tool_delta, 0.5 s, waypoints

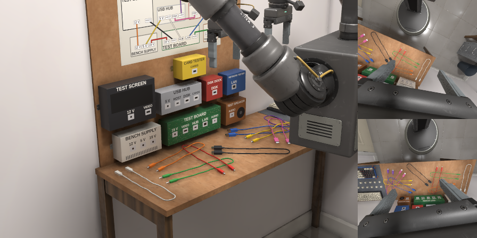R 319 360 1685, 0 100 0, -63 0 -78, 110. L 125 350 1444, 0 100 0, -62 0 -78, 110. Base. Camera 780, -1 35 94, 100 2 0

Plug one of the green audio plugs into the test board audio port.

R502500499500500500500 L502500499500500500500 B538500500
